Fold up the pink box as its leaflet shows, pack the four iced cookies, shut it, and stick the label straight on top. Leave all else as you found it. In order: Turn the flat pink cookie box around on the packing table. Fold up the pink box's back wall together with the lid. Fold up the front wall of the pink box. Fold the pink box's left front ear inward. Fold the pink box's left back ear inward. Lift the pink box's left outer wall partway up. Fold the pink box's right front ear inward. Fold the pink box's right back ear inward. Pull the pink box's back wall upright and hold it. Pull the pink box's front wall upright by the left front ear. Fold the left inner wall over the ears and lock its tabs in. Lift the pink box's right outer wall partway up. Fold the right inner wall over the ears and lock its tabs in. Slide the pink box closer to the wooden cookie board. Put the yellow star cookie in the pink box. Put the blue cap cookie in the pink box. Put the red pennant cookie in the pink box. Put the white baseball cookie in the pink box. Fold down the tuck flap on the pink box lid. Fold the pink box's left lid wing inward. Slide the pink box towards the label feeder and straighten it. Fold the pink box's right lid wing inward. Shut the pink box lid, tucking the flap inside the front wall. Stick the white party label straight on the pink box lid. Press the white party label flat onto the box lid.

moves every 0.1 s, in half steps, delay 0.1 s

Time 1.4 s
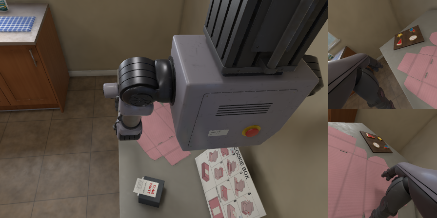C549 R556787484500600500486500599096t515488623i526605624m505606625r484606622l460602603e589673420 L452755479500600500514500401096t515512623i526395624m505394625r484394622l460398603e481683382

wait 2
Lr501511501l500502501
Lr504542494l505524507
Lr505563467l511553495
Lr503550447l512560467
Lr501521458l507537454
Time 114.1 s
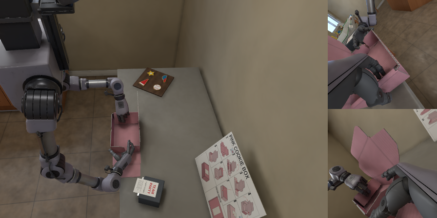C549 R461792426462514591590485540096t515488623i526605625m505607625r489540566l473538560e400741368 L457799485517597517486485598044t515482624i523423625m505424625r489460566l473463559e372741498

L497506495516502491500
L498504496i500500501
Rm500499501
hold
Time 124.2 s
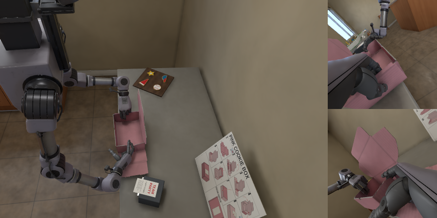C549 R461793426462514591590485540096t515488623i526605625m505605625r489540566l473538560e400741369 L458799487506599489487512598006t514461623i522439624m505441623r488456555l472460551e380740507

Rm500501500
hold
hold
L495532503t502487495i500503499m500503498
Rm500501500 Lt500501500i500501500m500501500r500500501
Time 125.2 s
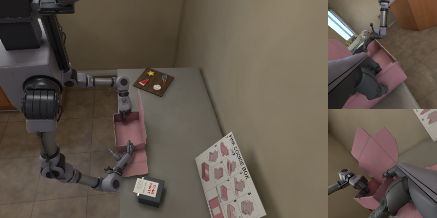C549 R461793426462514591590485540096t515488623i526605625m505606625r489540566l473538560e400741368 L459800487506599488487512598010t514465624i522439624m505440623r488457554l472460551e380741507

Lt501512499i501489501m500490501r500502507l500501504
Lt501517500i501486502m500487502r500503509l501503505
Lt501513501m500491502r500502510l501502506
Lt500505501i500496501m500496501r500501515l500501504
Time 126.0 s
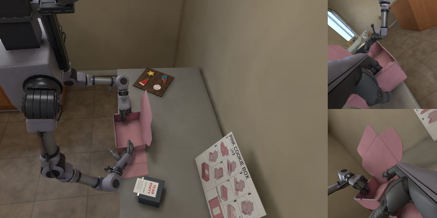C549 R461793427461514591590485540096t515488623i526605625m505606625r489540566l473538560e400741369 L458799488507599487486514598039t515480625i523425626m505427625r489460563l473462559e380740507

Lr500498512
L495534496r500498512
L496524493505500513500
L500514491508500514500
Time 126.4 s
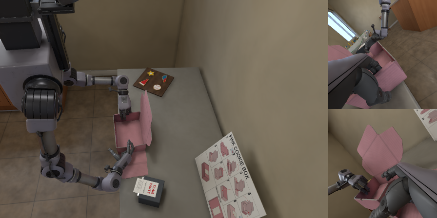C549 R461793427461513591590485540096t515488623i526605625m505606625r489540566l473538560e400741369 L458798488507599487486514598038t515480624i523427626m505427625r489461567l473462559e379740508

L501506488
L499498489506500511500r500499506
L499490494r500500505
L500488496505500504500r500499499
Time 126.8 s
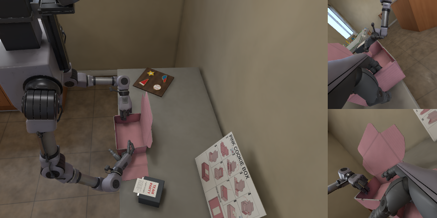C549 R461792426462514591590485540096t515488623i526605625m505606625r489540566l473538560e400741368 L459797487503599490485510598039t515480624i523426626m505426625r489460576l473462559e380741507

Li500502499r500499496
Lm500501500r500499493
Lr500501494
L500502500i500501500r500501494
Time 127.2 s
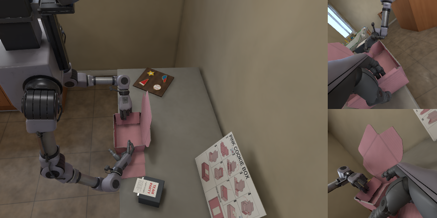C549 R461792426462514591590485540096t515488623i526605625m505606625r489540566l473538560e400741368 L459796486502600492485509598038t515480624i523427625m505427625r489459571l473462559e381741506

hold
hold
L499504503
Lm500501500
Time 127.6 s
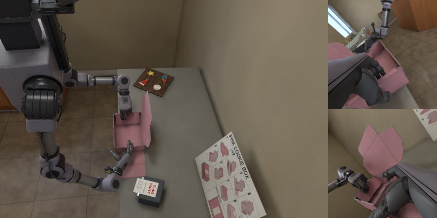C549 R461792426462514591590485540096t515488623i526605625m505606625r489540566l473538560e400741368 L459796486502600491485509598038t515480624i523427625m505427625r489460566l473462559e381741506

hold
hold
R500484496t500501500i500499500m500499500
R502470492t500504501i500496501m500496500
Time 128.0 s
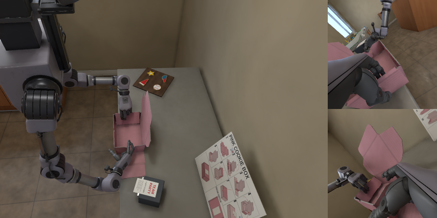C549 R461792426462514591590485540096t515488623i526604625m505606625r489540566l473538560e400741368 L459796487502600491485509598038t515480624i523427625m505427625r489460566l473462559e381741506

R504468491495496496500t500507501i499493500m500493500
R505474497492490489500t500509501i499493499m500490500
R511478503489482483500t499510501i499494499m500489500
R512482509486478478500t499510500i499493499m500489500 Li500500501
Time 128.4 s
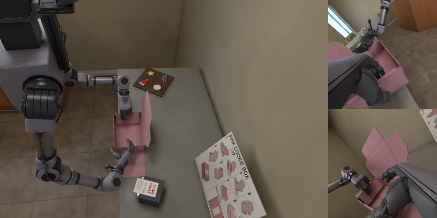C549 R462786425458520588587482546084t516497624i525594626m505597625r489540566l473538560e397740365 L459796487502600491485509598038t515480624i523427625m505427625r489460566l473462559e381741506

R513484511485476476500t500511500i499492500m500489500
R512484509485476476500t500510500i499490500m500489500
R513484511485478476500t500510500i499490500m500489500
R511484512482478476500t500510500i499490500m500495500 Lm500499500
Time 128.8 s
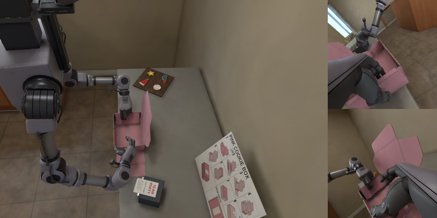C549 R465783427448538577574475562059t515509625i524584625m505583625r489540566l473538560e403740363 L459796487502600492485509598038t515480624i523427626m505427625r489460566l473462559e381741506

R511484512482476476500t500503500i500495500m500495500 Li500501499
R511484512485476476500t500502500i500496500m500496500
R508486514485476476500t500499500i500499500m500499500
R503490519485476476500t501510499i500495499m500496499r500500499l500500499 L500500500m500501500
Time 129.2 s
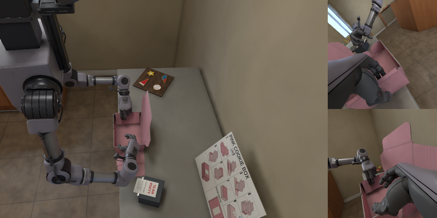C549 R467780429445559559554472579046t515515625i523576625m505576625r489540566l473538560e409740363 L459796487502600492485509598038t515480624i523427625m505426625r489460566l473462559e381741506

R501494522483478477500t500501500i500499500m500499500r500500499l500500499
R498496526483478477500t500502500i500499500r500499500
R495500528483476477500i500502500r500500501l500500501
R494502531485476476500i500501500l500500501
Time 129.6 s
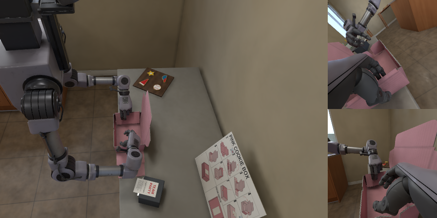C549 R467780433447573544538474589041t515519625i523574625m505575625r489540566l473538559e412741366 L459796486502600492485509598038t515480624i523427625m505427625r489460566l473462559e381741506

R494502531484476475500
R492502532485478476500
R492502532483476477500
R490504533483476477500
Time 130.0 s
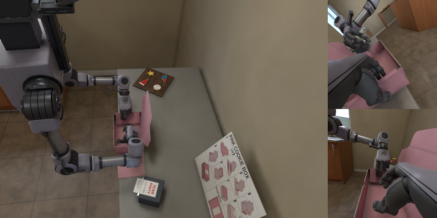C549 R466781439455586525517480597042t515519625i523575625m505575625r489540567l473538560e413742373 L459796486502600492485509598038t515480624i523427625m505427625r489460566l473462559e381741506

R490508528485478476500
R490516524487482480500
R490530519489484483500
R488542516492488489500
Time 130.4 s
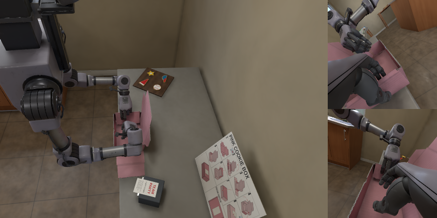C549 R464785444468594508498491600042t515519625i523575625m505575625r489540567l473538560e411742385 L459796487502600492485509598038t515480624i523427625m505427625r489460566l473462559e381741506

R486558508494494494500
R485570501498496496500 Li500500501
R485572497
R483568498
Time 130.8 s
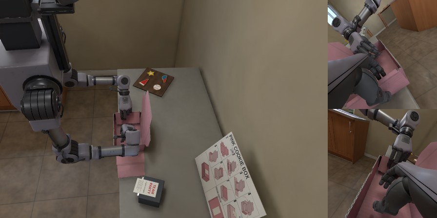C549 R461797445471596504494494600042t515519625i523575625m505575625r489540567l473538560e410742387 L459796486502600492485509598038t515480624i523427626m505427625r489460566l473462559e381741506

R475548495
R472524495 Li500500499
R480510497
hold
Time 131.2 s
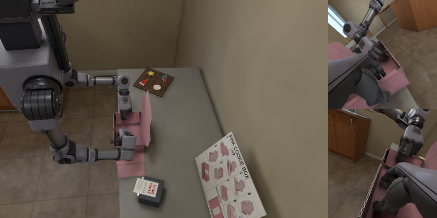C549 R456806444471596504494494600041t515519624i523575625m505575625r489540567l473538560e407742386 L459796486502600491485509598038t515480624i523427626m505427625r489460566l473462559e381741506

hold
Rt500499500
R496502500
R488502499500502500500 L494500501500502500500
R479502500500504500500 L488500502500504500500
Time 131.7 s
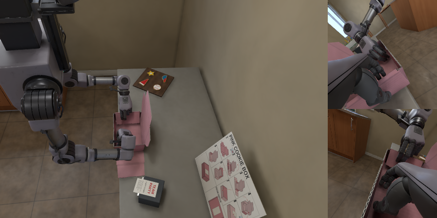C549 R456806444471596504494494600041t515519624i523575625m505575625r489540567l473538560e406742386 L459796487502600492485509599038t515480624i523426625m505427625r489460566l473462559e381741506

R475502500501504502500 L482502501501504502500
R475500500501504502500 L484502500501504502500
R477500499 L487500500500504500500i500501500
R478500501500504500500 L487500500
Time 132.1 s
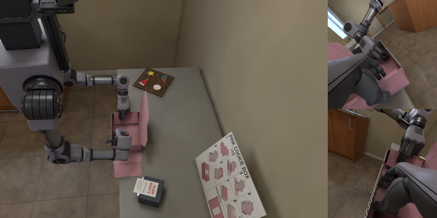C549 R451806444471596505497494600042t515519624i523575625m505575625r489540567l473538560e401742386 L456796487501600492488508599038t515480624i523426625m505427625r489460566l473462559e379741506

R485500501 L491502500500502500500
hold
hold
hold
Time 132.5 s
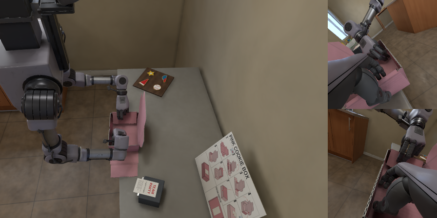C549 R449806445472596505498494600042t515518624i523575625m505575625r489540567l473538560e397742386 L454796487501600492489509599038t515480624i523427625m505427625r489460566l473462559e378741507

hold
hold
hold
R501500502
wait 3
R522494502 L502502499507500496500t500503500i500497501m500497500
R544488506500500496500 L504504498511500492500i500496501m500496500
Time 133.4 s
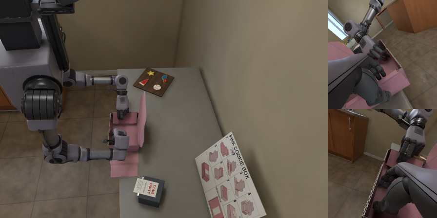C549 R449806445471596505498494600042t515518624i523575625m505575625r489540567l473538560e399742386 L454796487501600492489508599038t515480624i523427625m505427625r489460566l473462559e378741506

R552490504499502485500 L504506495515500490500i500496500m500496500
R540498503498506476500 L504506495515500490500
R533502502497508470500 L502506495516500491500m500501500
R533502502496508468500 L503506496516500491500m500501500
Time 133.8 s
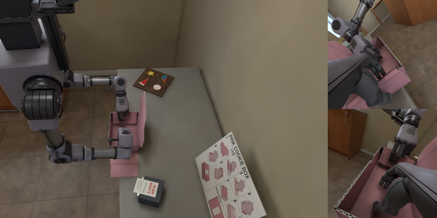C549 R459805445481598505500495600042t515518624i523575625m505575625r489540567l473538560e402742386 L455797486508600501490499599045t515482624i523422626m505423625r489460566l473462559e375741504

R535502502497506470500 L505506497515500490500i500501500
R529506503496506472500 L504506495515500490500
R516512500498504480500 L504506495515500490500
R503516501500502491500 L504506495515500490500i500502500
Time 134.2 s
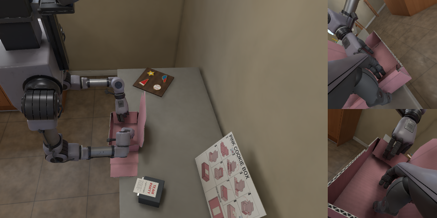C549 R467806446503600503504497600042t515518624i523575625m505575625r489540567l473538560e398741387 L457799486515598513489489599045t515483624i523422625m505423625r489460566l473462559e372741499

R497520499 L504508495515500490500
R493526499t499501500 L505506497516500491500
L503504501511500494500
R492526498
